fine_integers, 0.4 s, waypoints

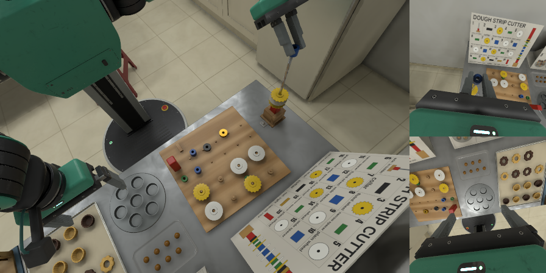R 603 -92 1047, 0 0 -100, 0 -100 0, 110. L 583 455 1078, 74 -3 -67, -4 -100 1, 21. Camera 816 95 1457, -42 15 -90, 57 81 -13
60296,-9207,104692,31395,-7,-31,11000,58275,45502,107836,28510,-517,12683,2085

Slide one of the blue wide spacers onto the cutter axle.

60299,-9207,104691,31405,-7,-16,11000,58198,45529,98251,28511,-517,12683,25
